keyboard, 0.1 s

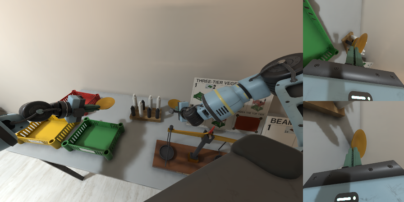R 175 487 482, -12 56 82, -8 -83 56, 3. L -282 369 369, 52 56 64, 35 -83 44, 2. Base. Camera 552, 0 66 75, 100 0 0

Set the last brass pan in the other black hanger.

R> a1 r22 s3 q2 x3 L> a10 f9 s5 x2
